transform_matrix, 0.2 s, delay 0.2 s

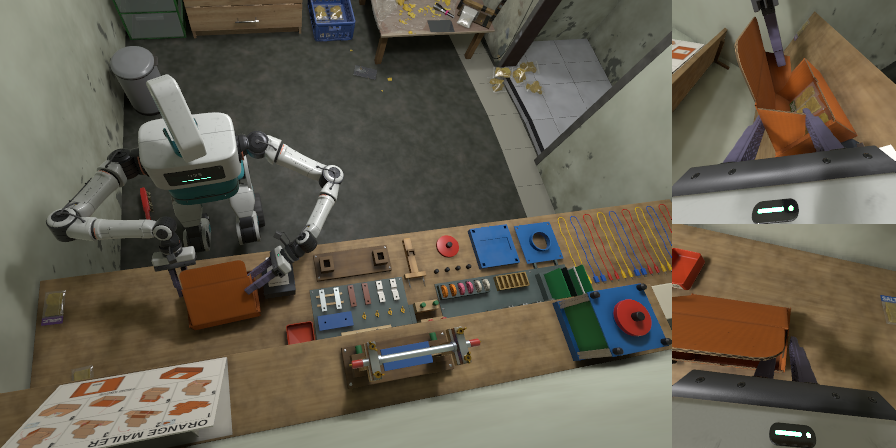R 538 -98 899, 61 -1 -79, -1 -100 0, 21. L 555 117 892, 33 -88 -35, -73 0 -68, 70. Base. Camera 927 197 2326, -34 18 -92, 23 97 10
right matrix: 0.789 -0.008 0.615 0.538 -0.005 -1.000 -0.007 -0.098 0.615 0.002 -0.789 0.899; gripper: 0.021
left matrix: -0.601 -0.729 0.326 0.555 -0.476 -0.001 -0.879 0.117 0.642 -0.684 -0.347 0.892; gripper: 0.070
base: 0.000 0.000 0.000

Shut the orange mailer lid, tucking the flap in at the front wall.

right matrix: 0.800 0.111 0.589 0.514 0.121 -0.992 0.023 -0.116 0.587 0.053 -0.808 0.939
left matrix: -0.601 -0.730 0.324 0.555 -0.477 0.003 -0.879 0.117 0.641 -0.683 -0.351 0.891; gripper: 0.064
